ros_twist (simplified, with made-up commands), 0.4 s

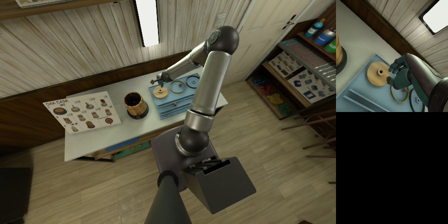R 577 -21 193, 0 0 -100, 100 9 0, 16, tips 15 32 123, 21 62 125, 4 64 125, -12 63 122, -28 65 109. Base. Camera 0 131 918, 41 -15 -90, -35 -94 0

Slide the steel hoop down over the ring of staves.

twist: {linear: {x: 0.021, y: -0.223, z: -0.062}, angular: {x: 0.01, y: 0.01, z: -0.77}}
gripper: {position: 0.016}
thumb: {thumb_x: 0.000, thumb_y: -0.003, thumb_z: 0.004}
index: {index_x: 0.000, index_y: 0.003, index_z: 0.004}
middle: {middle_x: 0.000, middle_y: -0.001, middle_z: 0.002}
ring: {ring_x: 0.000, ring_y: 0.000, ring_z: 0.000}
little: {little_x: 0.000, little_y: 0.000, little_z: 0.000}
cmd_vel: {linear: {x: 0.000, y: 0.000}, angular: {z: 0.000}}
